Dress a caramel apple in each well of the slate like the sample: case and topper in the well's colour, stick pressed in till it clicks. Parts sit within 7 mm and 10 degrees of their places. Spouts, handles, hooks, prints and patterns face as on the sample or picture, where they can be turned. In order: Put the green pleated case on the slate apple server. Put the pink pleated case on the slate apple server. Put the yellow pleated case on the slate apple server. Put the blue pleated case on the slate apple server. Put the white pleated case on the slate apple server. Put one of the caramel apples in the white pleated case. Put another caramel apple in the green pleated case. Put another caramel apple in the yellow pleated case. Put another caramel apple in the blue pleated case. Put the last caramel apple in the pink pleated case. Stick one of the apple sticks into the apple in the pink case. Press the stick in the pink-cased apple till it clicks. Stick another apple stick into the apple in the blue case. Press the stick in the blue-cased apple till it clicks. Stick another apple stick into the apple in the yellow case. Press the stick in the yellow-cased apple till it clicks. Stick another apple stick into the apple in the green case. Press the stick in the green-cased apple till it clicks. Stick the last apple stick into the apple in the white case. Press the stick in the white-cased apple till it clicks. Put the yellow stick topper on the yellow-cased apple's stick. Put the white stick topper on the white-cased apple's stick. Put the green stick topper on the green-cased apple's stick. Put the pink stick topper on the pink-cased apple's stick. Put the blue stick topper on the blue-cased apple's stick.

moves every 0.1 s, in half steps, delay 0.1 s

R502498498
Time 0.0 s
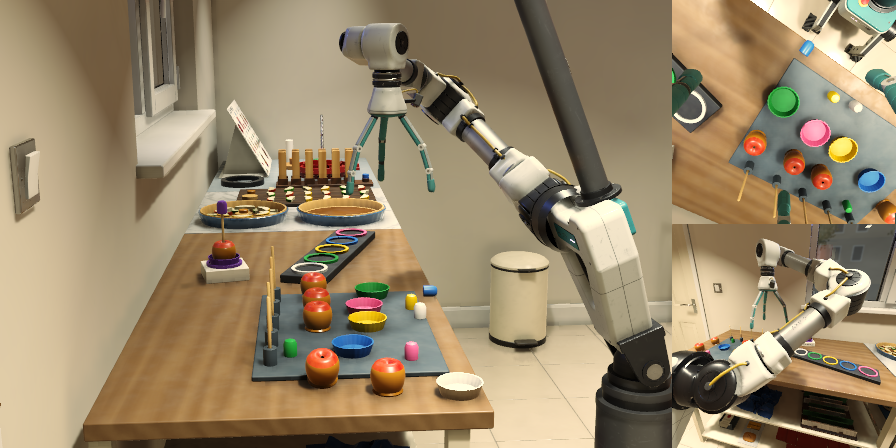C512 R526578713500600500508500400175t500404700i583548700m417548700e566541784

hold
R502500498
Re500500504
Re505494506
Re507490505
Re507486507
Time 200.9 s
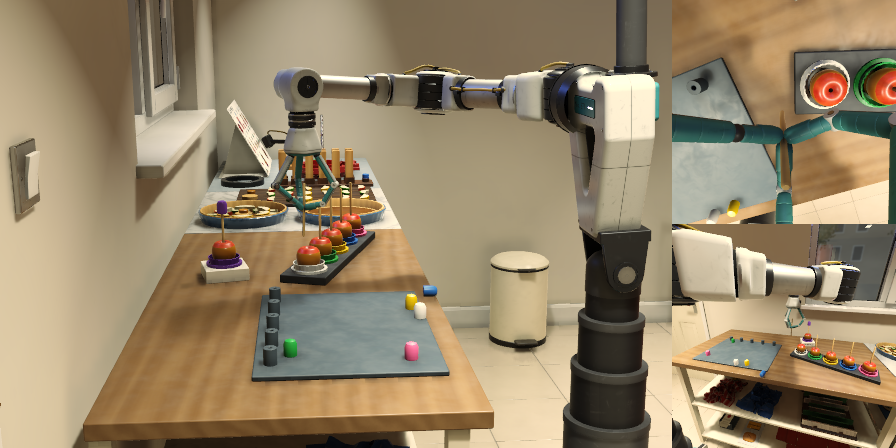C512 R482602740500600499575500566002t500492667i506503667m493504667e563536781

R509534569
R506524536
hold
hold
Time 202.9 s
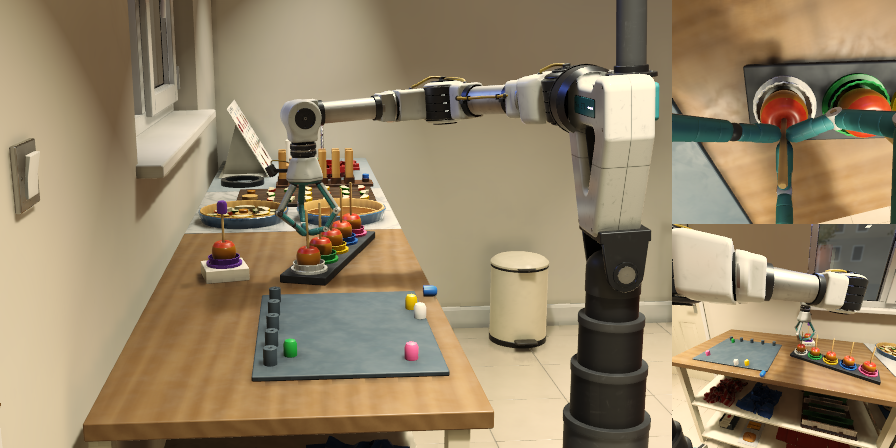C512 R483619752503600499575499566008t500489667i509505667m491506667e565541783

Rm497501500
hold
Ri501501500
R504494498
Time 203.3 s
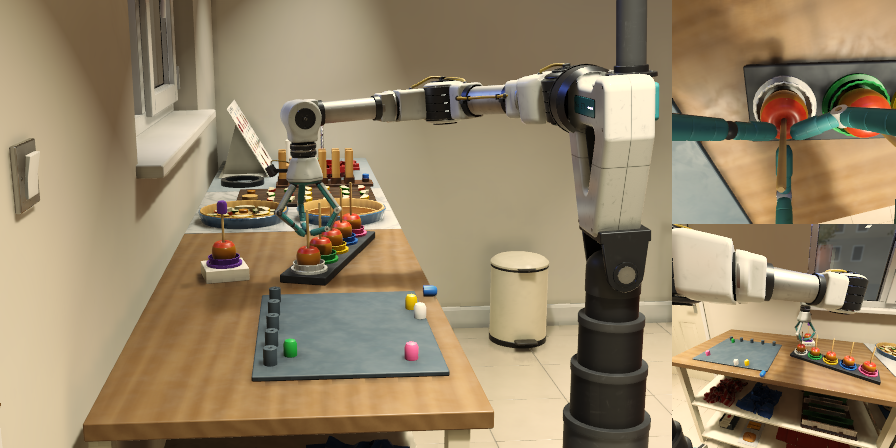C512 R483619752503600499575499566014t500486667i512507668m489507667e565541783

R504480498
R504462498
R504434496
R504418496502500502500
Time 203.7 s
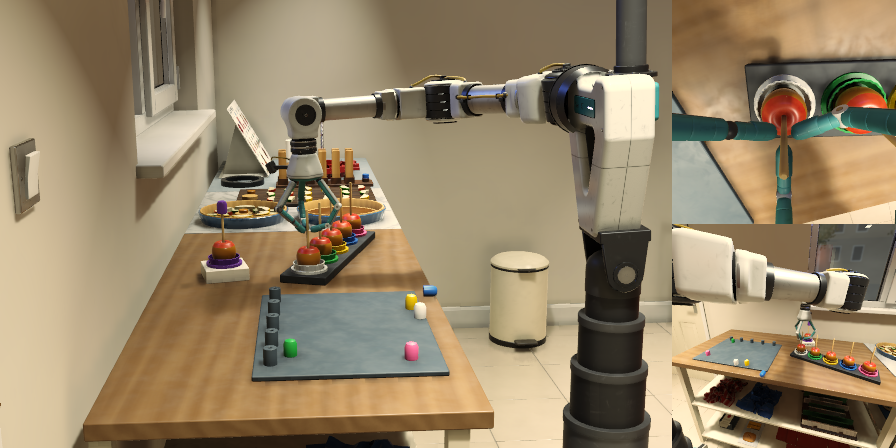C512 R483615751503600499575499566015t500486667i512507668m489507667e566540783

R504416496502500504500
R504430498503500506500
R504454498
hold
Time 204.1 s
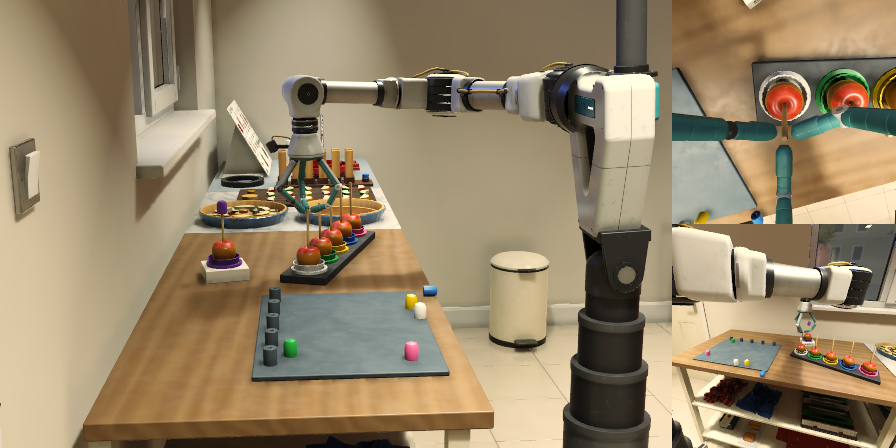C512 R483604751500600500575500566015t500486667i512507668m489507667e567537784

hold
hold
hold
hold
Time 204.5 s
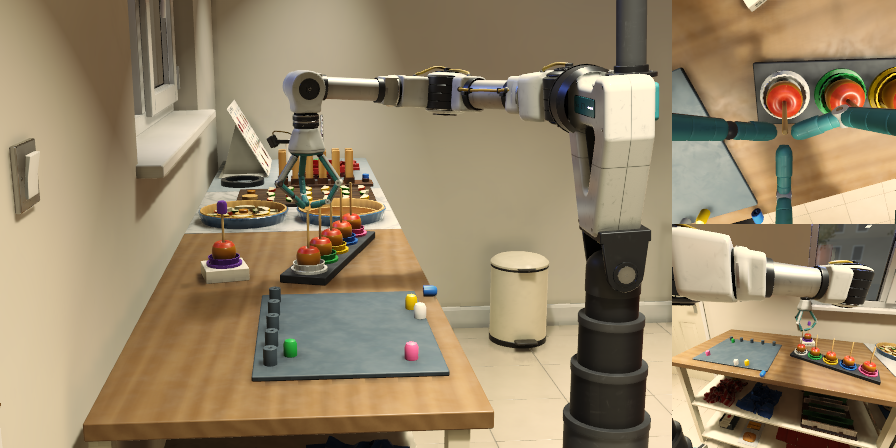C512 R483603751500600500575500566015t500486667i512507668m489507667e567536784

Rt500503500i498499500m502499500
Rt500505500i496497500m504498500
Rt500505500i496497500
Rt500505500i496498500m504498500
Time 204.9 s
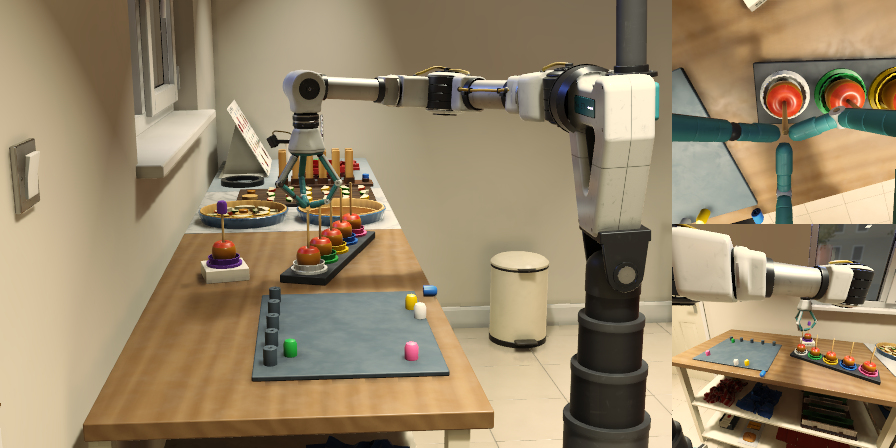C512 R483603751500600500575500566006t500491667i509505668m492505667e567536784

Rt500505500i495498500m504498500
Rt500505500i495498500m504498500
Ri496497500m504497500
R504506500t500503498i497498497m503498498
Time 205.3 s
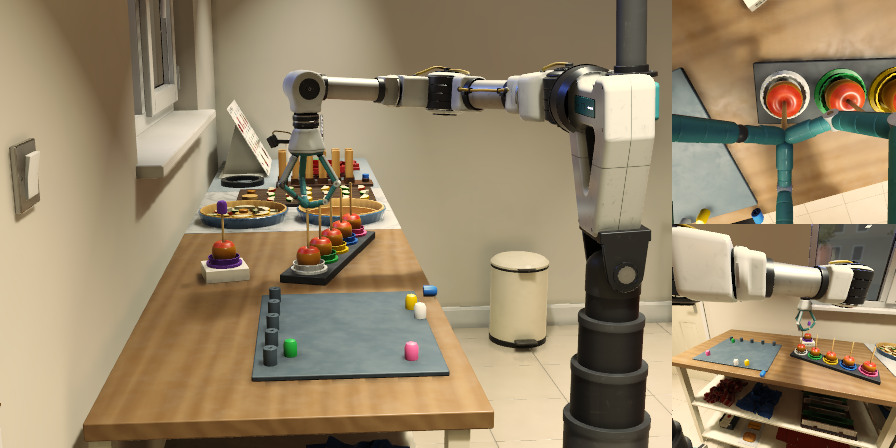C512 R483603751500600500575500566000t500495669i505503669m495504668e567536784

R504514500t500504498i496497497m504497498
R504522500
R504526500t500504498
R504528500
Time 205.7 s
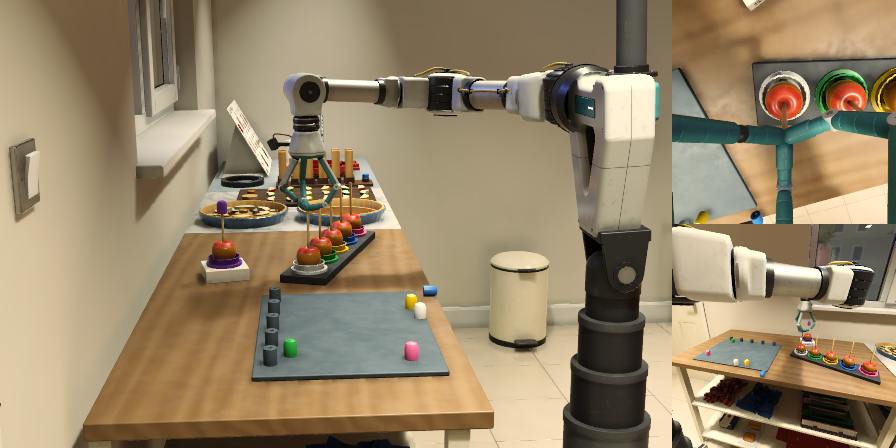C512 R483605751499600500575501566000t500496668i505503667m495503667e567537784

R504534500t500505497i494496497m505497497
R504534502
hold
Ri494496500m505496500
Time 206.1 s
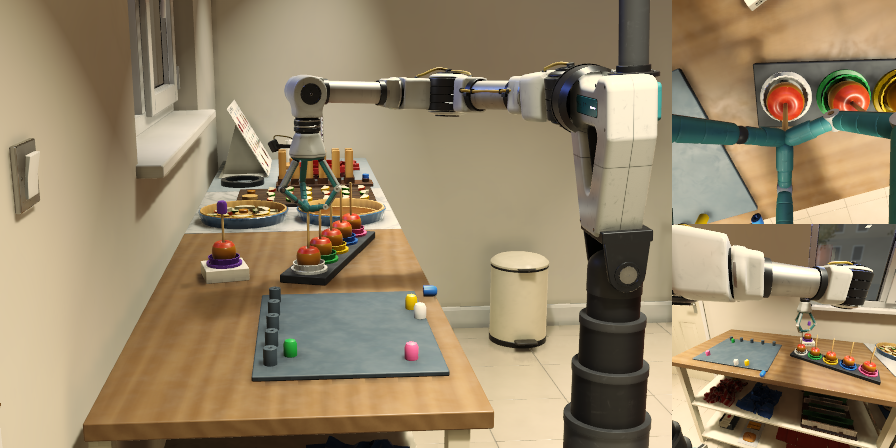C512 R483606751499600499575501566000t500496666i505504665m495504664e567538784

hold
hold
R504520502e502498502
R504512502
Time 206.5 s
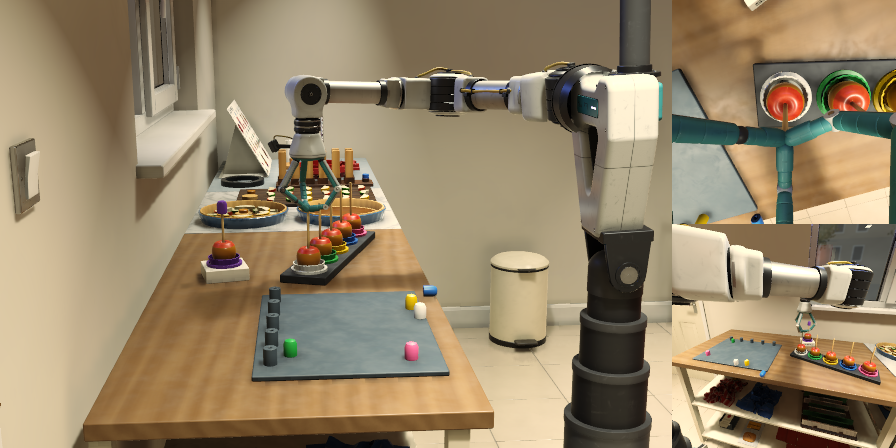C512 R483606751499600499575501567000t500496666i505504665m495504665e567537784

R504500502t500501500i497498501m502498501
R504490502t500497501i500500502m499500502
R506476499t500489501i508504502m492504502
R509462493t500484501i514508502m487507502
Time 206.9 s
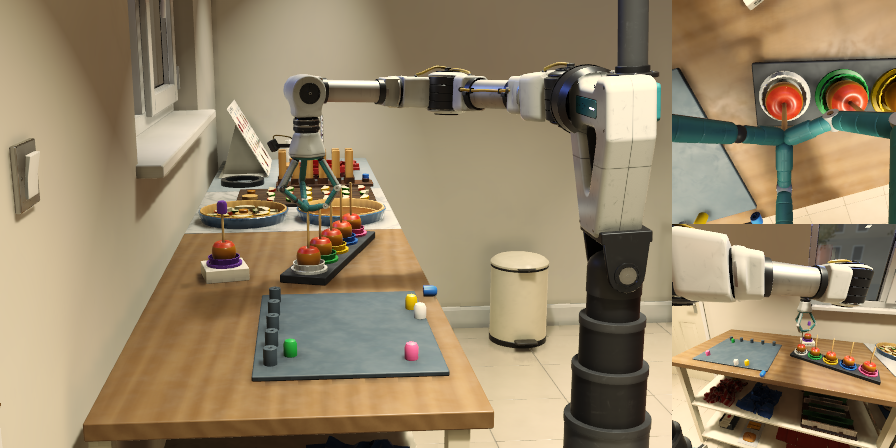C512 R484605752500600500575500567005t500491667i507504666m493504667e567536784

R529454467t500483501i518511501m485509501
R550456437i511506500
R572464411i504502500m495503500
R582474395
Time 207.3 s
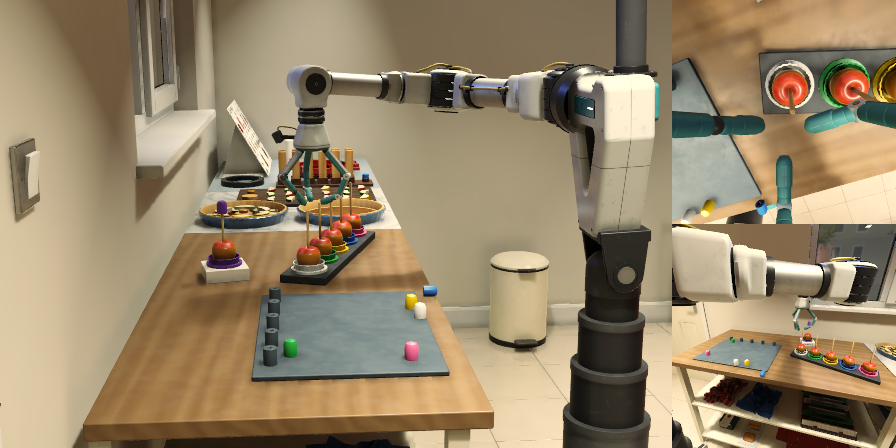C512 R489599745499600500575501566040t500474668i524513668m478513668e569534785

R590484389
R591490387
R591496387
R591498387
